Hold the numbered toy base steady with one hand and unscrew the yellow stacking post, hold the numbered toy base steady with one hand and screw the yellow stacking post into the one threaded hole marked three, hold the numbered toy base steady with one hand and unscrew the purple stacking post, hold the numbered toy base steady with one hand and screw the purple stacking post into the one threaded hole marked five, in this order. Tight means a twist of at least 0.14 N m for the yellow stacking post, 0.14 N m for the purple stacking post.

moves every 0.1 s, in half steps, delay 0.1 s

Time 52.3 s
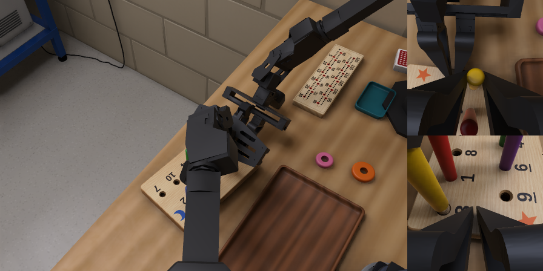C554 R516687376459569440417499556003 L521672372533584542573505432013

L500428517
L500428517517498496500
R525546505 L500426517517498496500
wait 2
R512514499502498496500 L500428517517498496512
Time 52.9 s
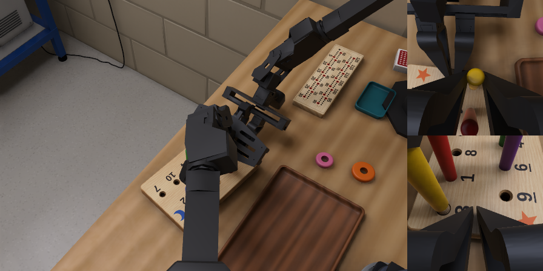C554 R516687376459569440417499556003 L521672372534585542573505432013

R499482496499498503500 L498426516
R492460496499498506500 L486426505
R488438493498498508506 L467426491515500497500
R491404494498498516500 L429422473517500493500
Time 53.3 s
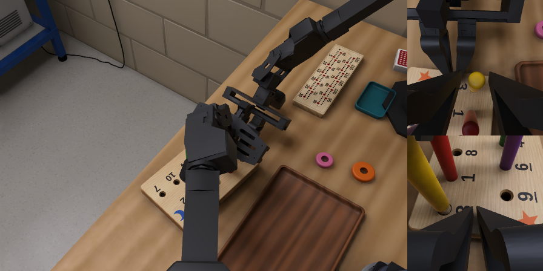C554 R516687376460569440417500556003 L521671373534583543573505432025

R496372493502496525509 L389422462522496490492
R496350493509486538500 L353440455523490487500
R497348492518472551503 L337470451520484487484
R499372491532448561500 L346522447513480487500
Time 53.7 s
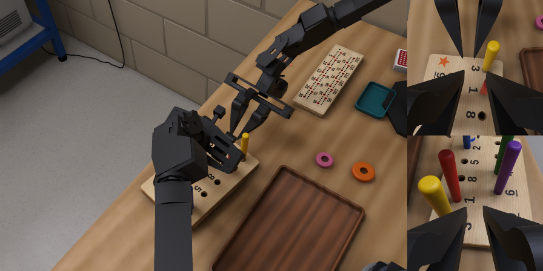C554 R515674376455566440416493554014 L508666367538579548572507431017

R496400491546428568503 L370560448508480487500
R498432489557412570500 L408564461505484489500
R499454491563406568503 L440548476503488493500
R500464490562402567500 L471530489
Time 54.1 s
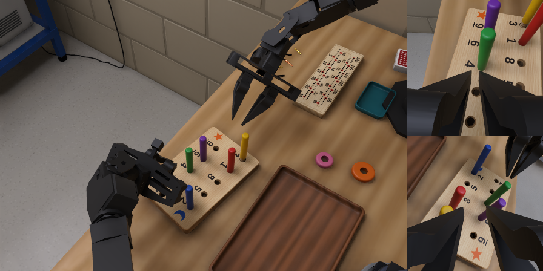C554 R516661375456565438412456516020 L484676358538575554579505438007

R500470490561400565500 L491516497
R499474491560398563500 L498500501501498497503
R500478493559396562500 L499494503502498499503
R500480493558394560500 L498492504502498499503
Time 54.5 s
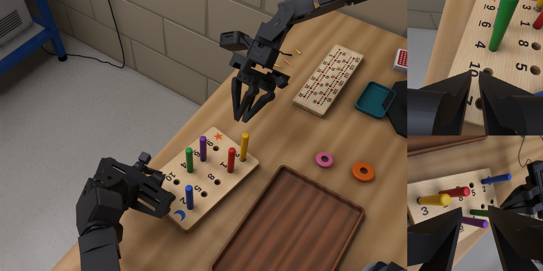C554 R517657374467574441451433444023 L481681357538575554580503441007

R500484493557392558500 L498490504502498499503
R500486493556390554500 L498490504502498499503
R500488493554388551500
R501490494551388547500
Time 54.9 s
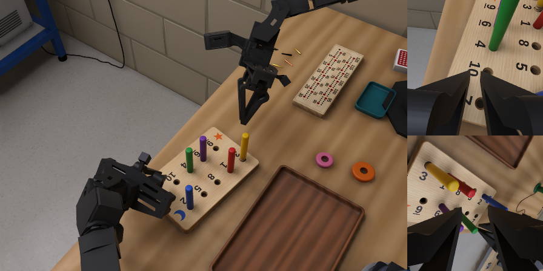C554 R518657373477583449518452414023 L481681357538575554581502441009

R501492494550386546500
R501496497550384541500
R501496497549380537500 L498490504503500501503
R501498497547378531500 L498490504503500501503
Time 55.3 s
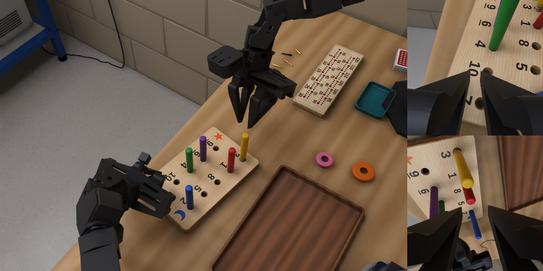C554 R519658372486592462579487440023 L481681357538575554581502441009

R499498498544378526500 L498490504503500501495
R497500499543378521500
R498502501542378515500
R498502501543378510500
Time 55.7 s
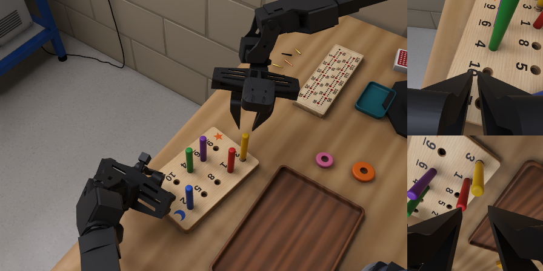C554 R519660372494597477600506498023 L481681357538575554581502441004

R498502501539382505500
R498500501533402502500
R496496501524430500500
R494492502514460500500
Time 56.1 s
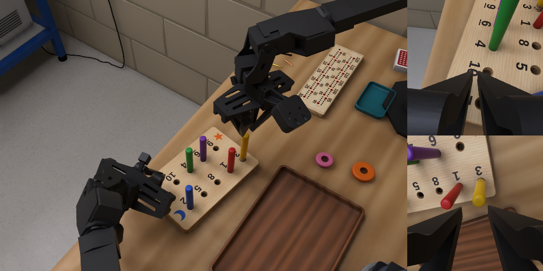C554 R520662372500600498577502563023 L481681357538575554581502441004

hold
hold
R494488499501498504500
hold
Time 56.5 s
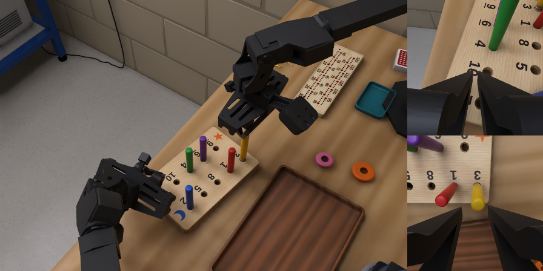C554 R520663373501600505565496576023 L481681356538575554581502441004

hold
R497496499499498503500 L499494503
R501506502 L499502503
R501520504498500501500 L501512504
R499528506498500501500 L503522505504500499500
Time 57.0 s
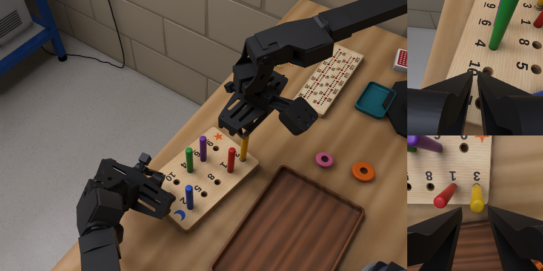C554 R520665373502600505565495576023 L481683357538575554580503441004

R496528505497500499500 L503526505
R496522505 L505524504
R495512503 L504516502
R497502502 L502508503
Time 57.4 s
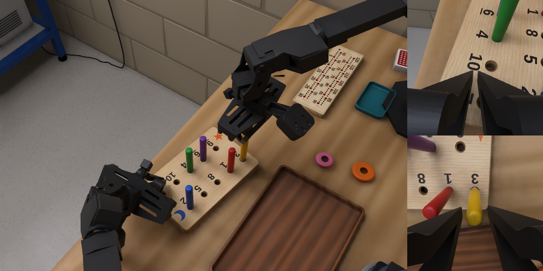C554 R520669374503600504565495576023 L481687357538574555580503440004

L502502503
hold
hold
hold
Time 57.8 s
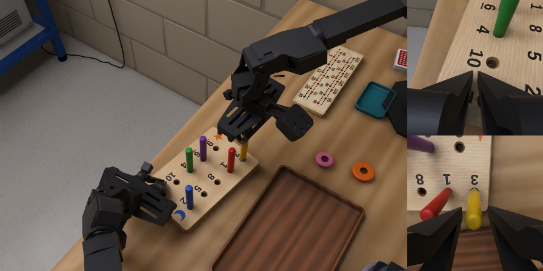C554 R520670374503600504565495576023 L481689357538574555580503441004

L502496503
L504514495
L505534487
L505554479
L506570469
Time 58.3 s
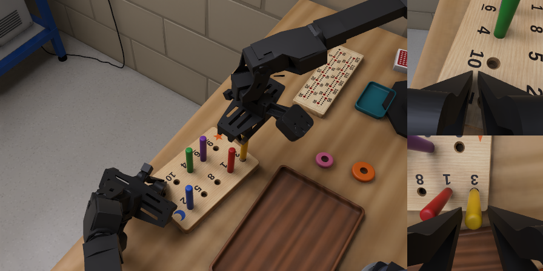C554 R520670374503600504565495576023 L481689357538572558581505441004

L506574467
hold
hold
hold
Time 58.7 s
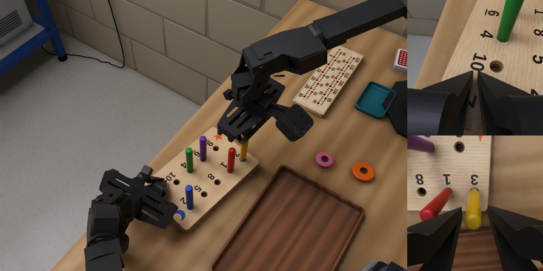C554 R520670374503600504565495576023 L481689358537569562582507443004

R493490497499498503497 L505576461
R491486497498498504476
hold
hold
